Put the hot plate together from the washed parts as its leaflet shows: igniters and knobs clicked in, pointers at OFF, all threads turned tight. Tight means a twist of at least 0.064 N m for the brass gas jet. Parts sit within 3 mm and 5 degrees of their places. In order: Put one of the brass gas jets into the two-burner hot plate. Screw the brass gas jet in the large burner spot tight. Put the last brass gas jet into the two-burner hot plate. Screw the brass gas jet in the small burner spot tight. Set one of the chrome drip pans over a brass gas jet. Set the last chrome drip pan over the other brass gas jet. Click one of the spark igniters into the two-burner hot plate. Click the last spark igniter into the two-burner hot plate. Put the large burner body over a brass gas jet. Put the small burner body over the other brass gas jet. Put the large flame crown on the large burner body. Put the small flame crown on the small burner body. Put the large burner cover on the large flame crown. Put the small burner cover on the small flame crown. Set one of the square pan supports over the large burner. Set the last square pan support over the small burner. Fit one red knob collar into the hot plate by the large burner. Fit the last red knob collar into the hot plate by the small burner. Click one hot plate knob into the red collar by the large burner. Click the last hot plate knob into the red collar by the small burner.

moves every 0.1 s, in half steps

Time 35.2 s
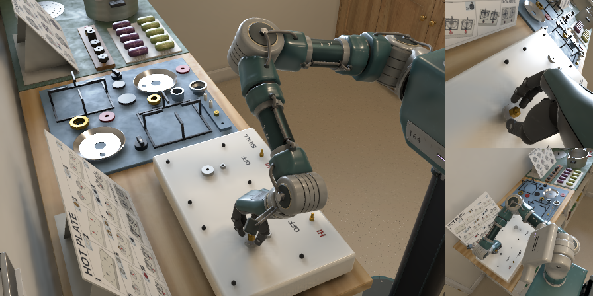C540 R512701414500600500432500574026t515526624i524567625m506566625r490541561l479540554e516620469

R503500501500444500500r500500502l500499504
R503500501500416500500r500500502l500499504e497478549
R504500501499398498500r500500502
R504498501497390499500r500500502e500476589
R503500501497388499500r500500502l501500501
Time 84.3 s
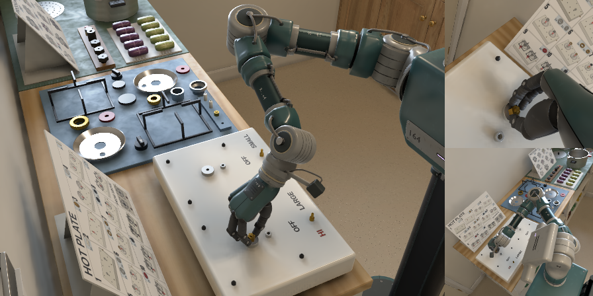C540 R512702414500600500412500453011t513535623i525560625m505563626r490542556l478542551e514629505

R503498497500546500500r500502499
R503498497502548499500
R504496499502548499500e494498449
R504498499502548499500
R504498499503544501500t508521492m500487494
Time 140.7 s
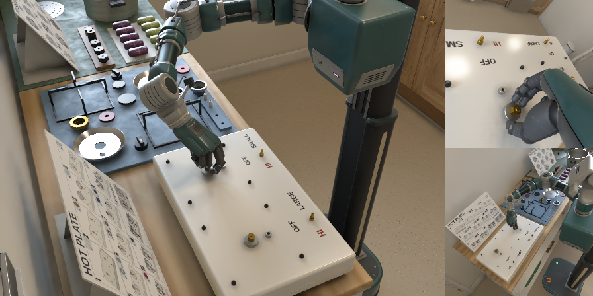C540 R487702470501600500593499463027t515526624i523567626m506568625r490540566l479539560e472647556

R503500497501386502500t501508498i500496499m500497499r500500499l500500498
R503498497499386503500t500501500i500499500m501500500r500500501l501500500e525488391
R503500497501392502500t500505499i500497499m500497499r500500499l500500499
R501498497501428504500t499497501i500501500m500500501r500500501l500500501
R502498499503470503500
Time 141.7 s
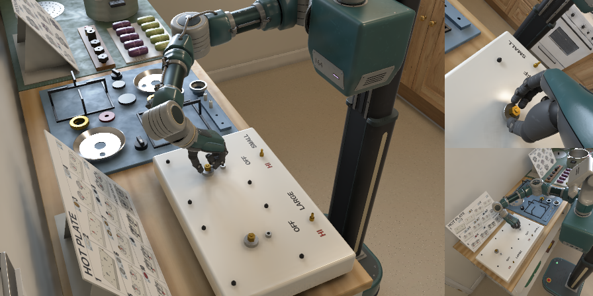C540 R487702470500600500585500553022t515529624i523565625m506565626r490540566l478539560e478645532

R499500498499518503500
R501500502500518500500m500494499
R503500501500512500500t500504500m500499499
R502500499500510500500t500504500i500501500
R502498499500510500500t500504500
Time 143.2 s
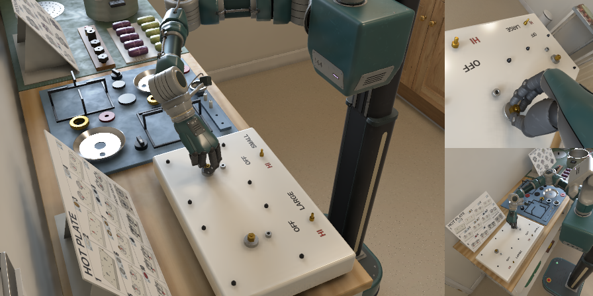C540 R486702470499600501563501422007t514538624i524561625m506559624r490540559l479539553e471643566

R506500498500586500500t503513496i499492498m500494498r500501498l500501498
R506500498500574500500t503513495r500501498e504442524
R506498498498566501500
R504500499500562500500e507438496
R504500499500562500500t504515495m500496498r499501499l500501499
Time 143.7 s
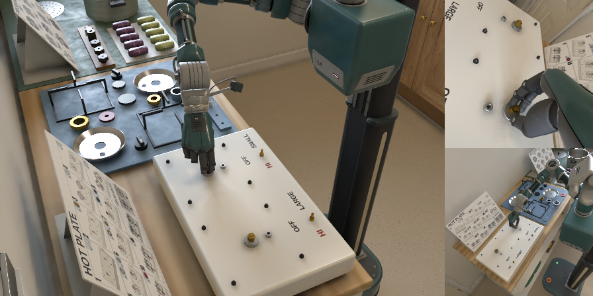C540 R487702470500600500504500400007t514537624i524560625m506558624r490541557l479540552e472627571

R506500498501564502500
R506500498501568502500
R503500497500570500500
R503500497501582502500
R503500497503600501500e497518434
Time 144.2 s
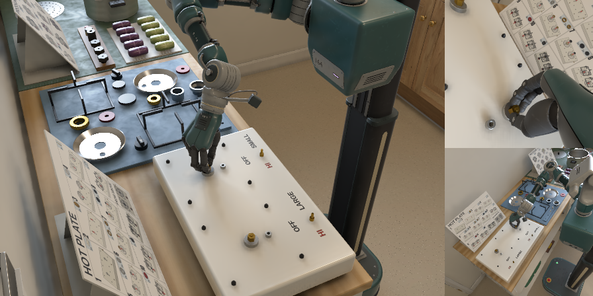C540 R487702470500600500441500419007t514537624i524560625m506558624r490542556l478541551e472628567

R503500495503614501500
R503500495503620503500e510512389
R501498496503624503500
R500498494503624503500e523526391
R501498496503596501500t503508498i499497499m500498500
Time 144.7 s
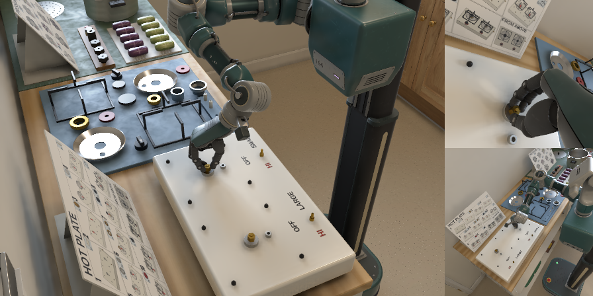C540 R488702470500600499401500512007t513537624i524559625m506558624r490542556l478541551e475633540

Rt501500500i500501500m501500500
R499500498503506501500t501499500m500501500
R500500500503492501500t501499499i500502500m500502499
R502500499502490499500t502500499i500503500m500502499
R502500499500492500500t501499500i500504500m500503500
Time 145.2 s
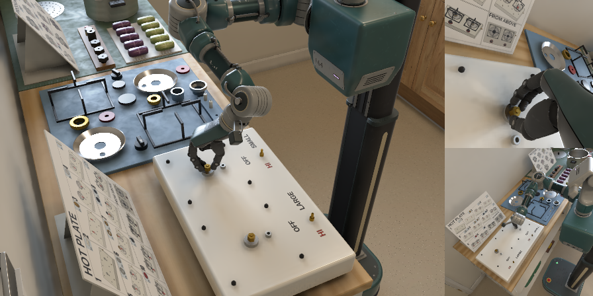C540 R487702470500600500402500517013t513533624i524562625m506560624r490542556l478541551e476635537

R502498499500490500500t502492500i500507500m500508501r500499504l500500502
R503498501502488499500t503491500i500505500m500507501l500499503
R504500501502476499500r501497504l501498507
R504500501500460500500t501498500r500499505
R503500501498442501500e488482548
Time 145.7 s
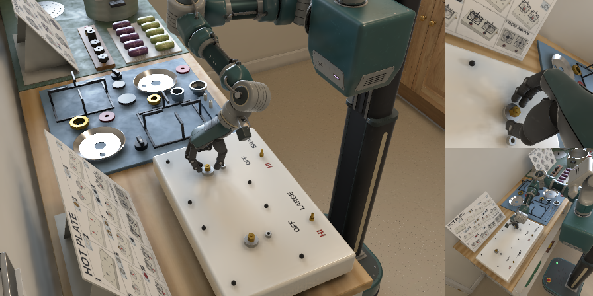C540 R487702470500600500400500494028t515525624i524568625m506567625r490539563l479539558e475633541

R503500501500426500500r500501503l500500502
R503500501500416500500t500501500r500501503
R503500501499414498500t500506500i499498500m500498500r500500501e490490583
R503498501497414499500t499501500i500499500m500499500r500500501
R502498499497414499500t500502500i500499500e498486577
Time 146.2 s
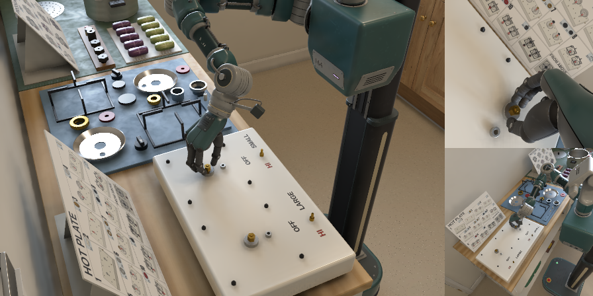C540 R487702470500600500432500427023t515528624i524566625m506566625r490540565l478539559e472630560

R502498499497432499500t500507498i500496499m500496499r500500499l500500499
R501498497498466501500t501514496i499493498m500493498r500500497l501500497
Rt501514496i499493498m500493498
Rt499494502i500503501m500503501r500500502l500500502
Rt500491503m500505502r500500502l500500502
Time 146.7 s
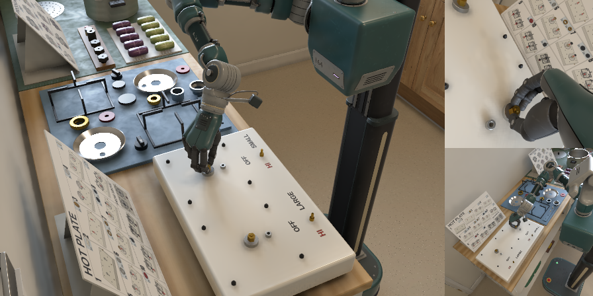C540 R487702470499600500450499413015t515533623i523563624m506563624r490540564l479539558e472628566

R502500499500488500500t500490503i501505502r500500502
R502502499500462500500t500496501i501501501r500500501l500500501
R502500499499458498500t500507499i500495500m500496500
R502498499499476498500t500509499i500494499
Ri500494500m500499500
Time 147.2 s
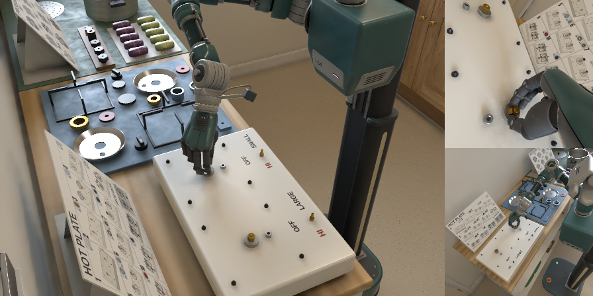C540 R487702470500600500471500404014t515533624i524561625m506564626r490540566l478539560e472627569

Rt500504500i500495500m500500499
Rt500499500i500495500
Rt501505499i499497499m500496499
Rt501507498i499497498m500495499r500501498l501501498
Rr500500497
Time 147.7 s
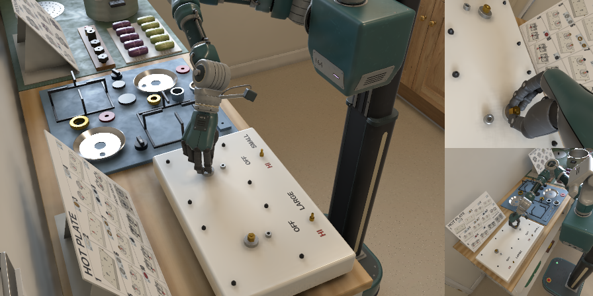C540 R487702470500600500471500404010t515535624i524559625m506561624r490540565l479539559e472627570

Rt501508498i499496499m500497500r500500497l501500497
Rt501508498m500497499r500500497l500500498
Rt501509497i499495499m500496499r500500497l500500498
Rt501511496i499494498m500495498r500500497l500500498
Rt501512496i499493498l500500498
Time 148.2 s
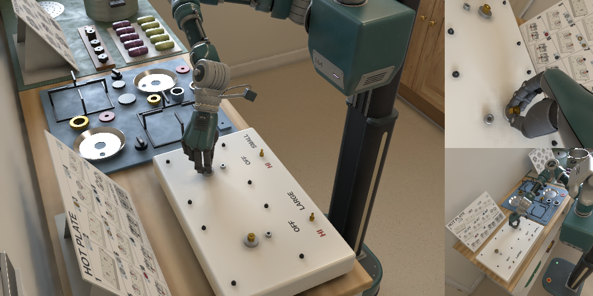C540 R487702470500600500471500404008t515536624i524558625m507560625r490540560l479540555e472627570

R502500499501508502500t501513496m499495498r500501498l500501498
R504498499501524502500t501514496i499493498m499494498r500501498l500501498
R504498499503546501500t502515495i498492497l500501498
R503498497502572499500t502516495i498491497r499501498l500501498e498508454
R503498497501580502500m500494498
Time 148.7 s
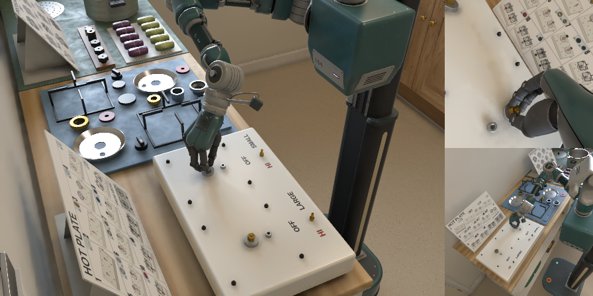C540 R488702470501600500436501423006t514537624i524558625m506558624r490541558l478541552e472629565

R503496497501568502500t503517494r500501498l500501499
R501496497501554502500t503519493i498490497m500493497r500501499
R501498497501548502500t504521492i497489496m500492496l500500499e505502452
R501498497501548502500t504522491m500492496r500501499
R501498497500550500500
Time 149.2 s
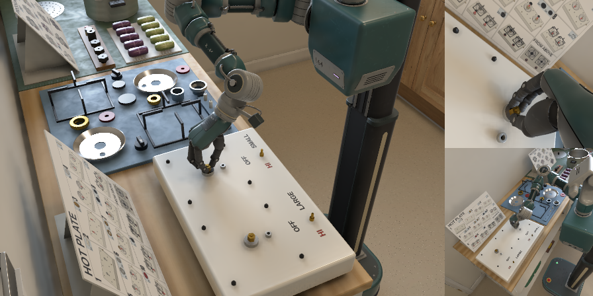C540 R488701470500600500408500462006t512537624i524557626m506558625r490543556l478542551e473630551

R501498497500550500500t506522491
R499498498503548501500e508506455
R500498500503548501500
R500496500500550500500
R500496500500550500500t510522491m499490495e511510463
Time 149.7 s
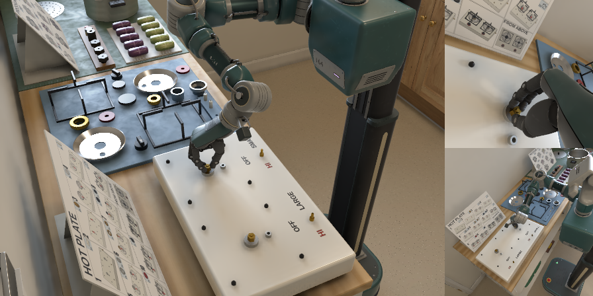C540 R488702469500600499400500506005t510537624i524556625m506559625r490543556l478542551e475634541

R500496500502550499500
R500496500502538499500t506512497i499495498m500495498
R501496502500520500500t501500500i500501500m501500500
Rt501499500m501501500
Rt501499500i500502500m500502500
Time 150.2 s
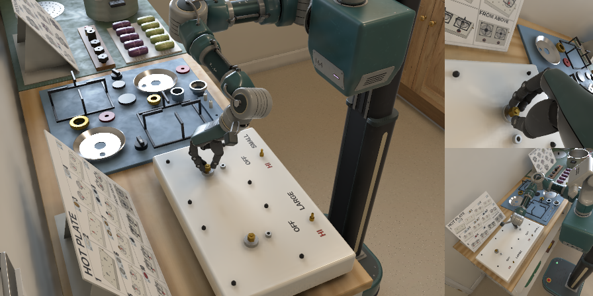C540 R487701470500600500404500527009t509535624i524558626m507560625r490543556l478542551e477635535

Rt501499500i500502500m500503500
R503500497t501498500i500503500m500504500
Rt503491500i500509500m500508500r500499504l500499503
Rt505490500
Rt504493500m500503501r500498507l501498506
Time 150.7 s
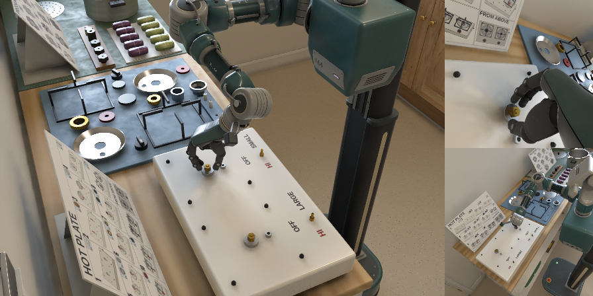C540 R487701469500600500404500527024t512527624i524566625m507567625r490542559l478541553e477635535

Rt503498500l501499504
Rr500500503l500500503
Rr500500502l500500502
Rt500501500r500500502
hold
Rr500500502l501500501
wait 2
R502488499e502482499
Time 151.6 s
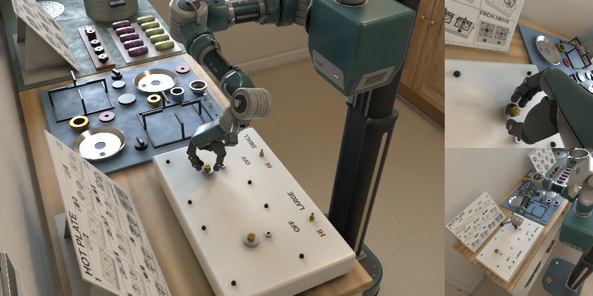C540 R488701469500600500404500527027t515526624i524568625m507567626r490541566l479539559e477635535

R501478502e503466501
R492466509500506500500e501460508
R477462520499512498500t500503500i499497500m500496500e495464525
R452474539498522494500t500505500i499495500m500494500e490468545
R432490556497530490500i500495500e487472563
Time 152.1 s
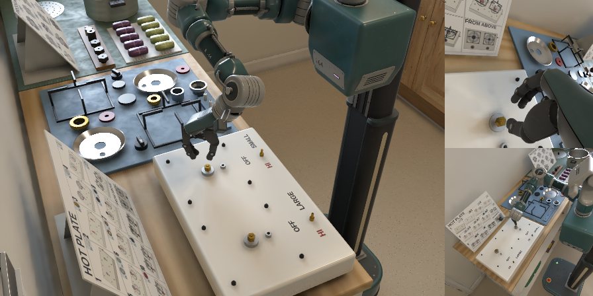C540 R484694472501600499406501533024t515527624i524566625m507565626r490541566l479540559e476626540

R417504567497536490500t500504500i500496500e484492573
R412512571495538491500t500503499i500498499m500497499e484508579
R410518574495540491500t501510497i499495498m499494497r500500498l500500499e486518574
R413518575493540492500t500501500i500499500m500499499r500499500l500500501e490520573
R412518573493540492500t500505499i500497500m500498499r500500499l500500499e494520565
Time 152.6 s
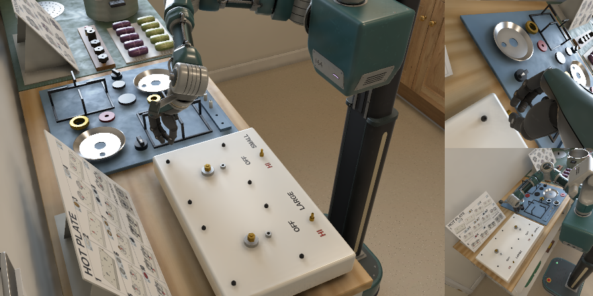C540 R461697490509599493422511562007t516536623i523559624m506558624r490541565l479540559e472627560

R412520573491540492500t501509497i499495499m500496499r500500497l500500497e497520562
R412520573492540494500t500497501i500501500m500502501r500500501l500500501e500522557
R413520575492540494500l500500502e501522548
R413522575491540497500m500505502r500500502l500500502e502520539
R413524575491540497500
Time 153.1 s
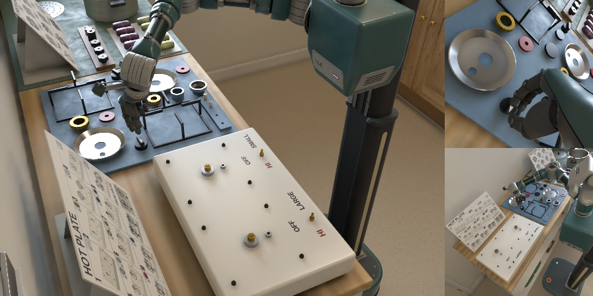C540 R437702509512598481451522584010t515535624i523560625m506560625r490540566l479539559e472633574

R412524573491540497500
R414524572491540497500
R419524569489538499500
R428520564490534501500
R446514547494526502500
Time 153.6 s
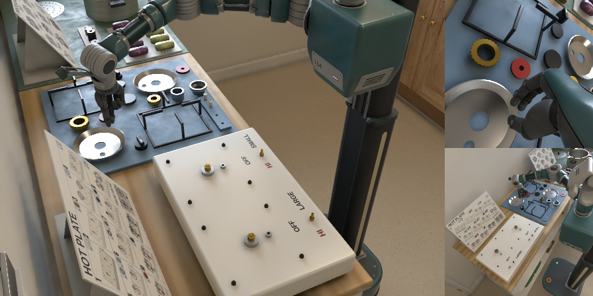C540 R414709528506595469484532593013t515533624i523560625m506561625r490540566l479539559e472640578

R468508530496518501500
R487502511
hold
hold
hold
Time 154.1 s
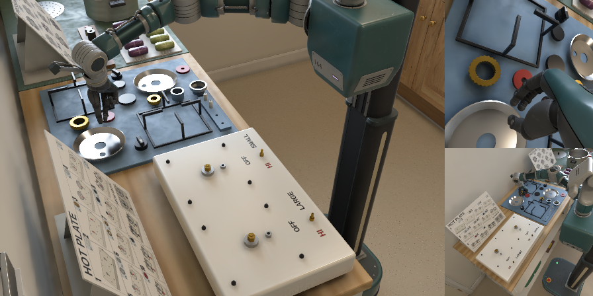C540 R407711533502594466494534594013t515533624i523560625m506561625r490540566l479539559e472641577

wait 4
R502496499
hold
hold
hold
R504504505
R503514510
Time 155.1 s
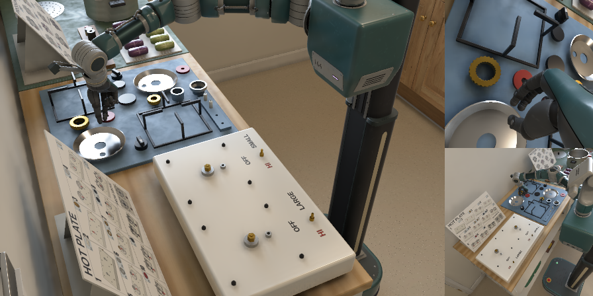C540 R407711533502594466494534594013t515533624i523560625m506561625r490540566l479539559e472641577

R502526506
R502534499
R502532493
R504524492t500503500i500499501m500497500
R504512494t500505500i500497501m500495500
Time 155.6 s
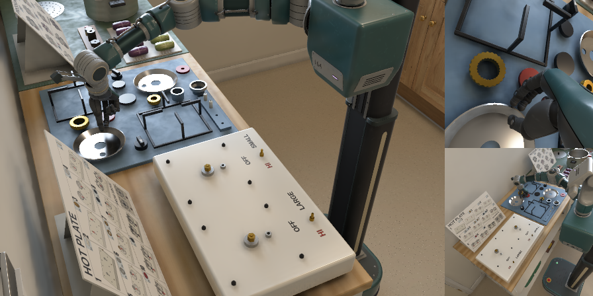C540 R406719533502594466494534594012t515533624i523560625m506560626r490540566l479539559e472645575

R503504497i500496500m500495500
Rt500504500i500495500m500494500
Rt500504500i500495500m500494500
R504500499t500504500i500495500m500499499
Rt500503499i500499499m500498498
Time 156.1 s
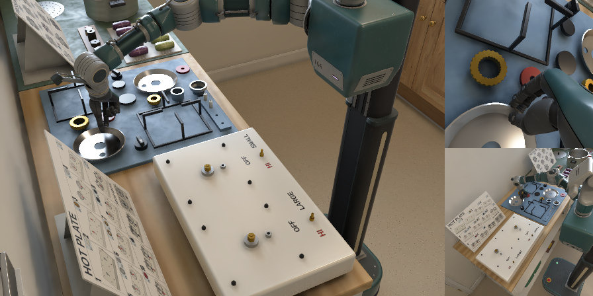C540 R406719533502594466494534594001t515538625i524553626m506554626r490540566l479539559e472646575

Rt501510496i499497498m499495497r500500498l500500498
Rt501516493i498494497m499491496r500500497
Rt501516493l501500497
Ri499493497r500500497
Rm500491496r500500497l501501498
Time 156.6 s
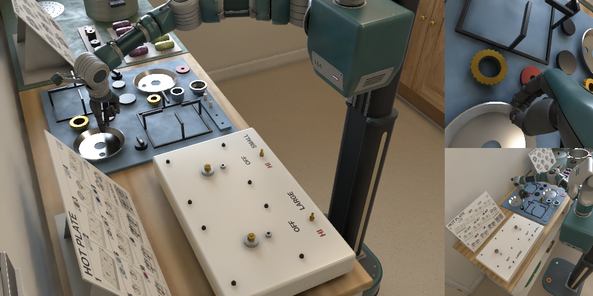C540 R406720533502594466494534594000t515540623i523553625m506554625r490540563l479539557e472646575

Rt502515495l500500498
R502496499r500500497l500500498
R502490499
R504482499498500501500t501515494r500501497l500501498
R504474501492502501500
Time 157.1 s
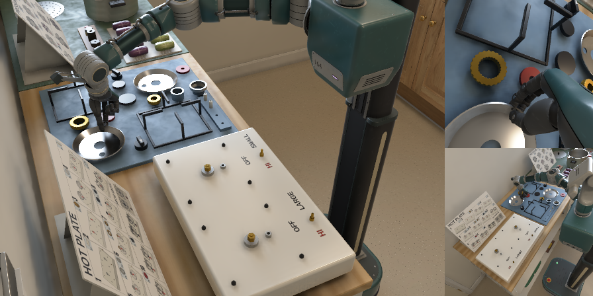C540 R406719533502594466494535594000t516540624i524553625m507554626r491540559l479540554e472645576

R503468503483502499500
R502466506472500499500r499501498l500501498
R503466503466500499500
R504468505463500497500
R503470503461500498500m499493497r500502499
